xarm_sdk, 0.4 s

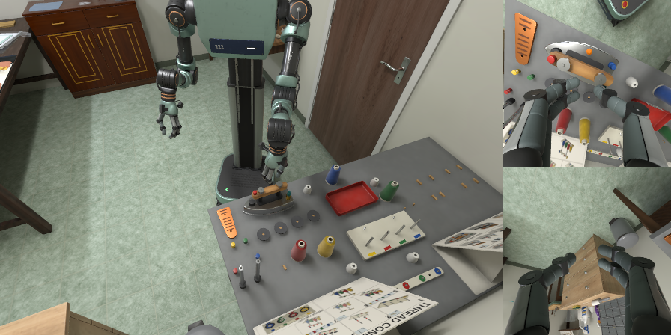R 390 -278 188, 39 -11 -91, 36 93 5, 32, tips 0 -25 145, 12 24 147, -12 24 147. L 585 205 191, 0 0 -100, -75 66 0, 20, tips 0 18 145, 12 -19 146, -12 -19 146. Base. Camera 1185 195 942, -64 -8 -76, -12 99 0
right.set_servo_cartesian([390.2, -278.2, 188.3, 177.0, 23.7, 157.4])
right.set_gripper_position(217)
right.move_thumb(0.0, -25.2, 145.1)
right.move_index(11.5, 24.0, 146.6)
right.move_middle(-11.5, 24.0, 146.6)
left.set_servo_cartesian([585.2, 205.1, 190.8, 179.8, 0.1, -131.4])
left.set_gripper_position(135)
left.move_thumb(0.0, 18.4, 145.4)
left.move_index(11.5, -18.7, 146.3)
left.move_middle(-11.5, -18.7, 146.3)
base.move(0.0, 0.0, 0.0)

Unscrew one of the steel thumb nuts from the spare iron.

right.set_servo_cartesian([390.3, -278.2, 188.2, 177.0, 23.7, 157.4])
right.set_gripper_position(218)
right.move_thumb(0.0, -25.5, 145.2)
right.move_index(11.5, 24.4, 146.7)
right.move_middle(-11.5, 24.4, 146.7)
left.set_servo_cartesian([579.9, 213.2, 183.8, 179.8, 0.0, -180.9])
left.set_gripper_position(48)
left.move_thumb(0.0, 11.0, 145.4)
left.move_index(11.5, -12.5, 146.3)
left.move_middle(-11.5, -12.5, 146.3)
base.move(0.1, 0.0, 0.0)
